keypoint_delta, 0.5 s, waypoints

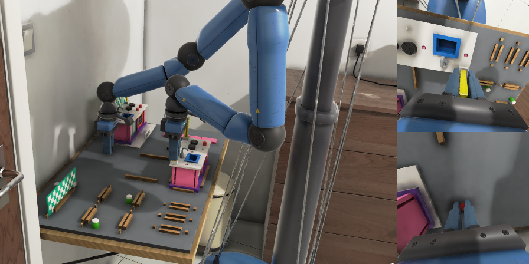R -282 749 1502, 0 100 0, -18 0 -98, 13. L -32 643 1284, 0 100 0, -18 0 -98, 22. Base. Camera 1536, 3 40 92, 100 -7 0

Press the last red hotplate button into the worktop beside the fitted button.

R504483500497501487501501512 L484498503 B500500500
